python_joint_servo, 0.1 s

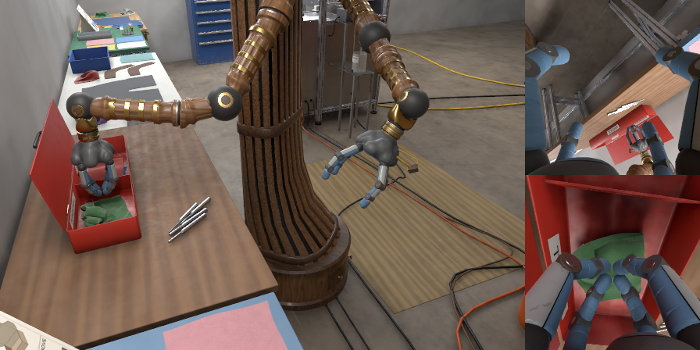R joints 100 41 49 71 -29 -97 -155, -337 -808 931, -2 -3 -100, 99 17 -2, 14, tips 0 -18 178, 15 0 176, 0 16 177, -16 0 177. L joints -49 60 -34 26 65 -75 -170, 407 -547 990, -44 -39 -81, 69 -72 -2, 160, tips 0 89 179, 90 0 179, 0 -90 179, -90 0 179. Torso joints 530. Base. Camera 643 -1505 1599, -41 76 -51, 89 46 -3
right.servo_j([1.737, 0.713, 0.857, 1.237, -0.503, -1.694, -2.712])
right.gripper.move(0.014)
right.move_thumb(0.000, -0.018, 0.178)
right.move_index(0.015, 0.000, 0.176)
right.move_middle(0.000, 0.016, 0.177)
right.move_ring(-0.016, 0.000, 0.177)
left.servo_j([-0.852, 1.042, -0.590, 0.461, 1.136, -1.302, -2.963])
left.gripper.move(0.160)
left.move_thumb(0.000, 0.089, 0.179)
left.move_index(0.090, 0.000, 0.179)
left.move_middle(0.000, -0.090, 0.179)
left.move_ring(-0.090, 0.000, 0.179)
torso.move(0.530)
base.move(0.000, 0.000, 0.000)

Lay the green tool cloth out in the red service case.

right.servo_j([1.725, 0.714, 0.859, 1.247, -0.506, -1.693, -2.687])
right.gripper.move(0.029)
right.move_thumb(0.000, -0.024, 0.179)
right.move_index(0.023, 0.000, 0.179)
right.move_middle(0.000, 0.023, 0.179)
right.move_ring(-0.024, 0.000, 0.179)
left.gripper.move(0.159)
left.move_thumb(0.000, 0.090, 0.179)
left.move_index(0.090, 0.000, 0.178)
left.move_middle(0.000, -0.089, 0.178)
left.move_ring(-0.090, 0.000, 0.178)
